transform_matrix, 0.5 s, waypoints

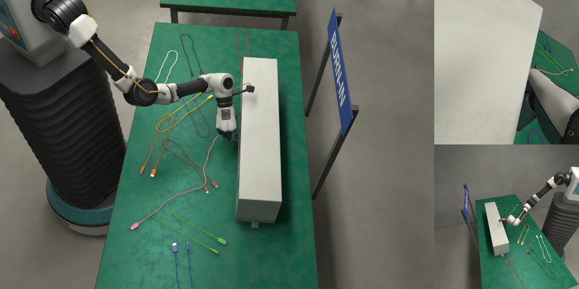R 285 -649 44, 12 -17 -98, -80 -60 0, 9, tips 17 30 107, 18 63 108, 7 44 68, -10 41 60, -22 40 54. Base. Camera -531 -1156 1344, 47 34 -82, 62 -79 3
matrix: 0.590 -0.798 0.122 0.285 -0.781 -0.602 -0.165 -0.649 0.206 0.002 -0.979 0.044; gripper: 0.009; thumb: 0.017 0.030 0.107; index: 0.018 0.063 0.108; middle: 0.007 0.044 0.068; ring: -0.010 0.041 0.060; little: -0.022 0.040 0.054
base: 0.000 0.000 0.000

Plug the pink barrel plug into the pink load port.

matrix: 0.577 -0.814 0.068 0.277 -0.807 -0.581 -0.100 -0.632 0.121 0.003 -0.993 0.037; gripper: 0.006; thumb: 0.018 0.032 0.106; index: 0.018 0.063 0.107; middle: 0.006 0.044 0.073; ring: -0.010 0.041 0.064; little: -0.022 0.040 0.058
